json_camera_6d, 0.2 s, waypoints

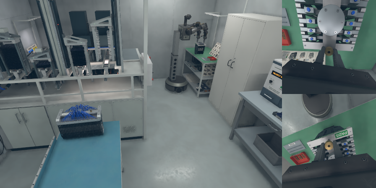R 1300 -1210 3892, 1 86 51, 1 -51 86, 25. L 1460 -1206 3915, 1 86 51, 6 -51 86, 26. Base. Camera 1252, -1 -86 -51
{"right": {"position": [1.300, -1.210, 3.892], "rotation": [-1.000, 0.002, 0.009, 0.007, -0.514, 0.858], "gripper": 0.025}, "left": {"position": [1.460, -1.206, 3.915], "rotation": [-0.998, -0.025, 0.058, 0.062, -0.513, 0.856], "gripper": 0.026}, "base": [0.000, 0.000, 0.000]}

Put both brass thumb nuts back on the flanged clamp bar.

{"right": {"position": [1.300, -1.196, 3.899], "rotation": [-1.000, -0.002, 0.015, 0.014, -0.509, 0.861], "gripper": 0.000}, "left": {"position": [1.460, -1.206, 3.915], "rotation": [-0.998, -0.024, 0.058, 0.062, -0.513, 0.856], "gripper": 0.000}, "base": [0.000, 0.000, 0.001]}
